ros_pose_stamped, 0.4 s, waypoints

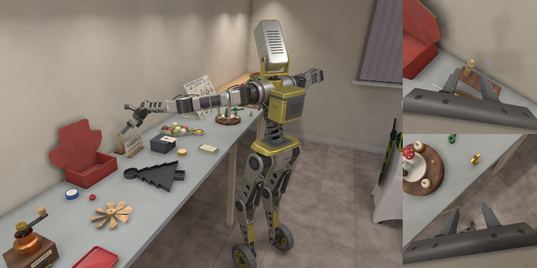R 378 -292 121, 37 0 -93, -1 -100 0, 50. L 490 711 148, 46 53 -71, 76 -65 1, 45. Base. Camera -970 1142 774, 76 -50 -41, -55 -83 -1
right_pose: {position: {x: 0.3783, y: -0.2917, z: 0.1212}, orientation: {x: 0.982, y: -0.005, z: 0.191, w: 0.001}}
right_gripper: {position: 0.0500}
left_pose: {position: {x: 0.4902, y: 0.7105, z: 0.1479}, orientation: {x: -0.839, y: -0.388, z: -0.347, w: 0.157}}
left_gripper: {position: 0.0446}
base: {forward: 0.0000, left: 0.0000, turn_left: 0.000}

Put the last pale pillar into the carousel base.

right_pose: {position: {x: 0.3782, y: -0.2919, z: 0.1210}, orientation: {x: 0.982, y: -0.005, z: 0.191, w: 0.001}}
left_pose: {position: {x: 0.5218, y: 0.7462, z: 0.1014}, orientation: {x: -0.839, y: -0.388, z: -0.348, w: 0.158}}
base: {forward: -0.0001, left: 0.0000, turn_left: 0.000}
